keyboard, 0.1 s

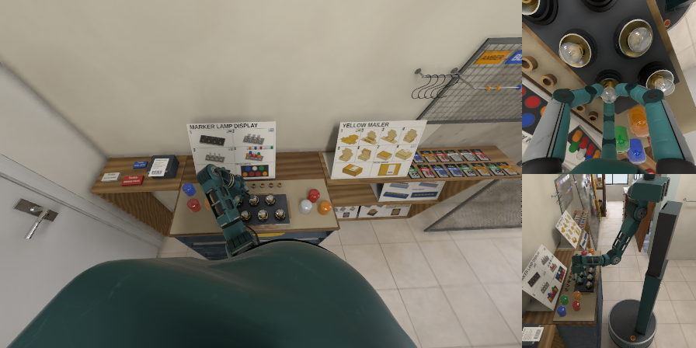R -112 725 365, 0 100 0, -91 1 -42, 22, tips 0 -19 152, 17 10 152, -16 9 152. Base. Head 25 55. Camera 801, 0 82 57, 100 0 0

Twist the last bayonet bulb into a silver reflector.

> a1 w1 q10 z2 thumb 0 -2 0
